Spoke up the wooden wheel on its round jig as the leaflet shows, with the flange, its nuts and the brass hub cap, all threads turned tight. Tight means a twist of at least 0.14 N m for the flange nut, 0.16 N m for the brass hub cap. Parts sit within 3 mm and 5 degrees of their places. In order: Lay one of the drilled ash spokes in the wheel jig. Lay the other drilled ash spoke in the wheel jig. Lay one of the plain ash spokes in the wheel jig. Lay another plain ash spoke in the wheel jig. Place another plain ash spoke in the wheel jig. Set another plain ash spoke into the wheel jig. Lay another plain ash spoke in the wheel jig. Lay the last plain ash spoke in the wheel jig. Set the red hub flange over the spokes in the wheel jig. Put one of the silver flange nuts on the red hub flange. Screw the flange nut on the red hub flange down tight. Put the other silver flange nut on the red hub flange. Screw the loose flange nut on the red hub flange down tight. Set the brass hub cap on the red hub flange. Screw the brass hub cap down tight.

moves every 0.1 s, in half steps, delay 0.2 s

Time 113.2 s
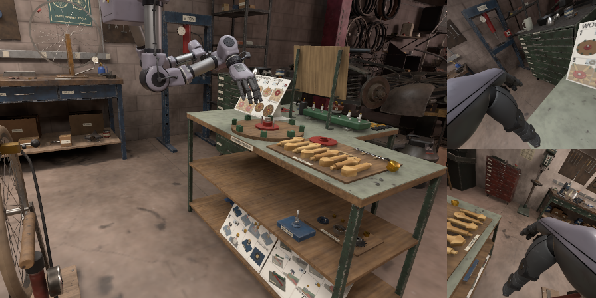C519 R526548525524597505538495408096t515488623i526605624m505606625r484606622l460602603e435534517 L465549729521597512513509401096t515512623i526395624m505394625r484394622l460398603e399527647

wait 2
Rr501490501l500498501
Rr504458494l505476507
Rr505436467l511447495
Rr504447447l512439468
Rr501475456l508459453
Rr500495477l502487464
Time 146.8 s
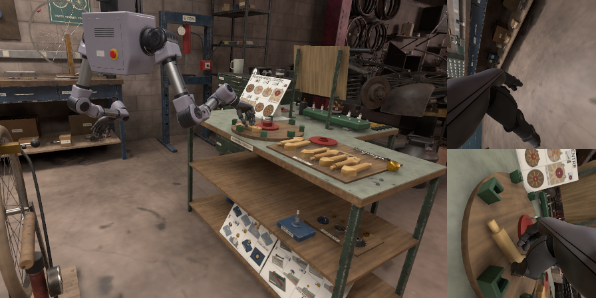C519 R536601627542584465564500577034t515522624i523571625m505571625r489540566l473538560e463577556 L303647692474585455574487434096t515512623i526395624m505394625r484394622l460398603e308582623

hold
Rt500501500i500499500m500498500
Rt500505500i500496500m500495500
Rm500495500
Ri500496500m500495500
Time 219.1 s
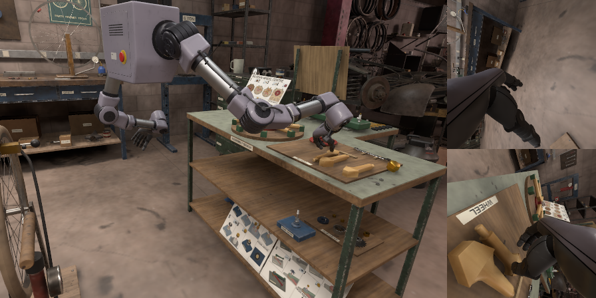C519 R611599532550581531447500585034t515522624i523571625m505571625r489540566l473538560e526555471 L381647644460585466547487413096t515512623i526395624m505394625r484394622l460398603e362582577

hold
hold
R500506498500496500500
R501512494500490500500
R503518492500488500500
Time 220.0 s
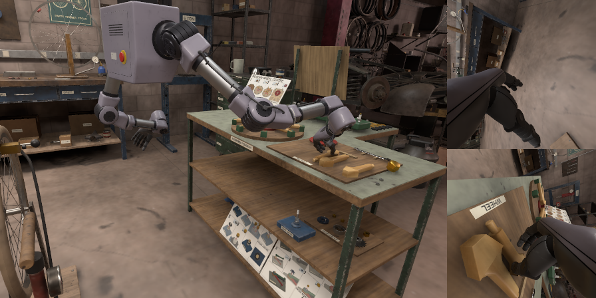C519 R611603530548581534441500581034t515522624i523571625m505571625r489540566l473538560e528554475 L381647644460585466547487413096t515512623i526395624m505394625r484394622l460398603e362582577

hold
Rt502498501
Rt501500501i500498500m500498500
Rt501504501i500495500m500495500
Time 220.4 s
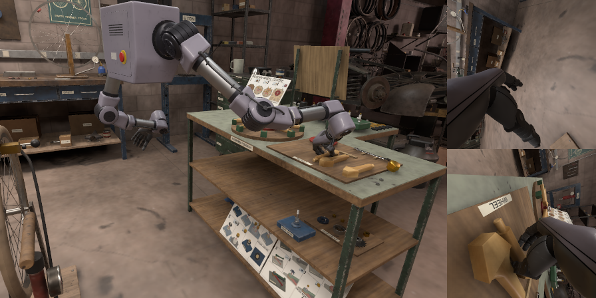C519 R611606531547581535440500580033t514524624i523571625m505571625r489540566l473538560e528555477 L381647644460585466547487413096t515512623i526395624m505394625r484394622l460398603e362582577

Rt500505500m500495500
Rt500506500i500495500m500495500
Rt500501500i500495500m500495500
Ri500495500m500499500
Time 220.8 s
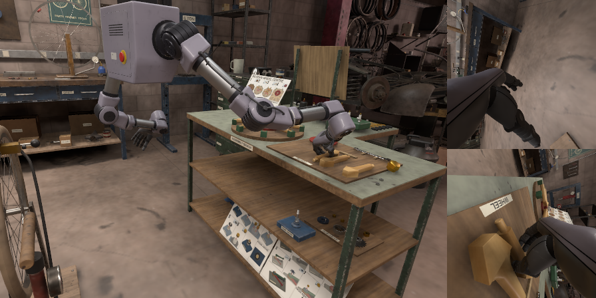C519 R611607530547581535440500580027t515526625i522567625m505567625r489540566l473538560e528555477 L381647644460585466547487413096t515512623i526395624m505394625r484394622l460398603e362582577

Rt501507498i500497499m500497499
Rt502522493i499493497m500492496r500500498l500500498
Rt503533487i499487495m500486494r500500497
Rt504534486i499484494m500484493l500500497
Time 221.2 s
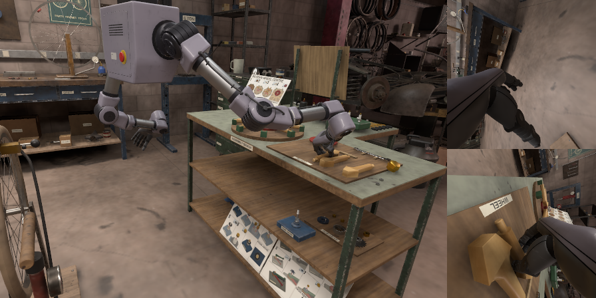C519 R611606530547581535440500580024t515526625i522564626m505565626r489540566l473538560e528555477 L381647644460585466547487413096t515512623i526395624m505394625r484394622l460398603e362582577

Ri499483494r500500497
Rt504532487r500500497l500500498
Rl500500498
Rr500500497l500500498
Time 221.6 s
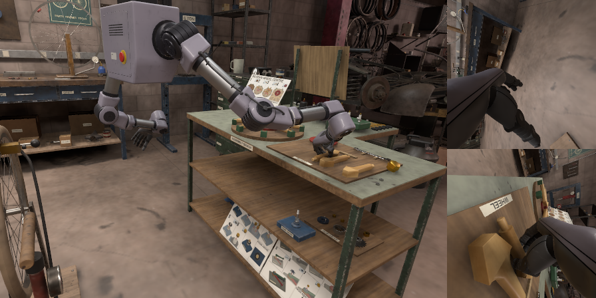C519 R611607530547581535440500580020t515530624i522565625m505565625r489540562l473538557e528555477 L381647644460585466547487413096t515512623i526395624m505394625r484394622l460398603e362582577

hold
R500496500r500501497l500501498
R500480500
R500458500
R495432509500498500500r500501498l500501498
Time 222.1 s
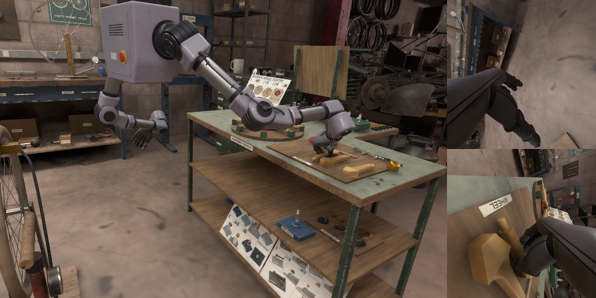C519 R611606531547581535440500580020t515530624i522564625m505565625r488541558l473538554e528555477 L381647644460585466547487413096t515512623i526395624m505394625r484394622l460398603e362582577

R488418521500494500500
R473420545502490500500
R458438569502484500500
R447462585500480500500
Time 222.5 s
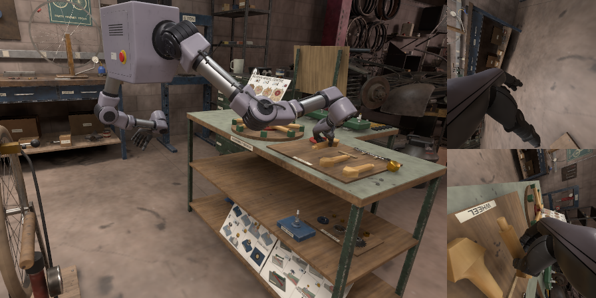C519 R609592533546581536438501578020t515530624i522564625m505565625r488542556l472539552e529553473 L381647644460585466547487413096t515512623i526395624m505394625r484394622l460398603e362582577

R446476591500480500500
R444488591500480500500
R442492593500478500500
R442496593500476502500
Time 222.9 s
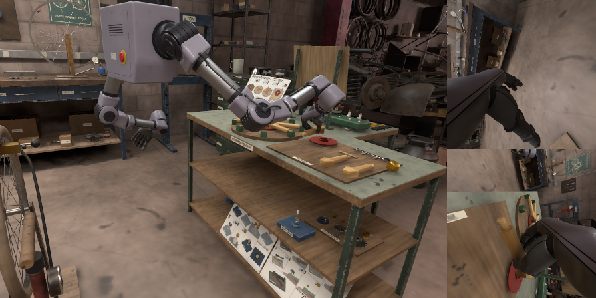C519 R599584551541581542428501569020t515530624i522564625m505565625r488542556l472539552e528556479 L381647644460585466547487413096t515512623i526395624m505394625r484394622l460398603e362582577

R444500593500476502500
R444500591500476500500
R442500591500476500500
R442500593500476500500
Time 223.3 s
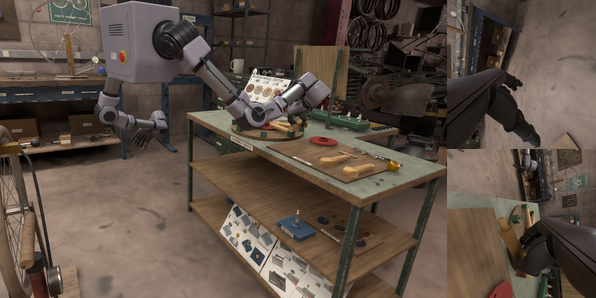C519 R586584570533581548417500556020t515530624i522564625m505565625r488542556l472539552e525561495 L381647644460585466547487413096t515512623i526395624m505394625r484394622l460398603e362582577

R442498595500478500500
R444498593500478500500
R442500591500478500500
R444500591500480500500
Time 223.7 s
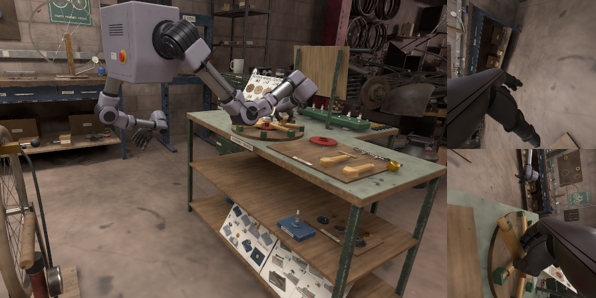C519 R574584590525581553409500542020t515530624i522564625m505565625r488542556l472539552e520562514 L381647644460585466547488413096t515512623i526395624m505394625r484394622l460398603e362582577

R444502591500482500500
R447516585500482500500
R458530569500486500500
R475538541500492500500
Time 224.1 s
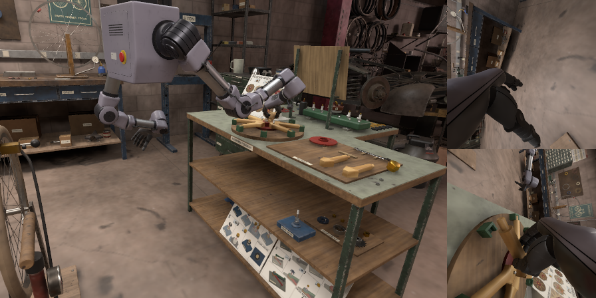C519 R562584609517581556404500528020t515530624i522564625m505565625r488542556l472539552e515559532 L381647644460585466547487413096t515512623i526395624m505394625r484394622l460398603e362582577

R490536515
R500524500
R500512498500500500500
hold
